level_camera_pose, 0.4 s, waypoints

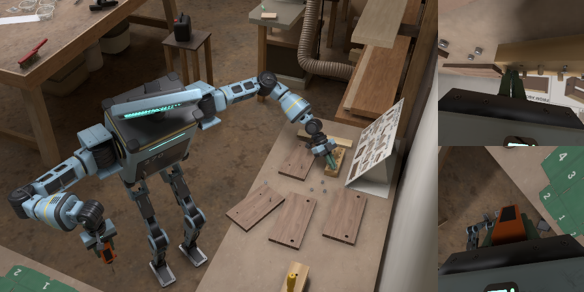R -476 1308 887, 0 100 -1, -82 0 -57, 42. L 466 1481 1434, 42 69 -59, 81 0 58, 5. Base. Camera 2312, -3 68 73, 100 5 0
R381827472500600499418500443042 L616870608542569441581500558005 B500500500

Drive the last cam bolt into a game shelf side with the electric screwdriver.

R381827472500600499418500443032 L617871608541570442581500558000
